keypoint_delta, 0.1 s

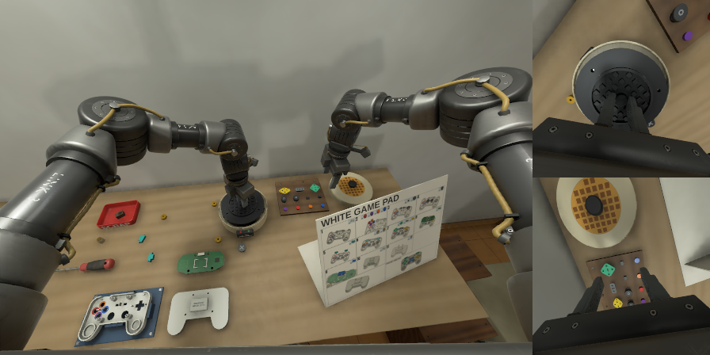R 223 566 483, 0 100 0, 12 0 -99, 64. L -99 609 413, 0 100 0, 66 0 -75, 21. Base. Camera 699, -1 76 65, 100 2 0

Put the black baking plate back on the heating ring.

R500500500501500499501500499 L500501500485500514513500484 B500500500
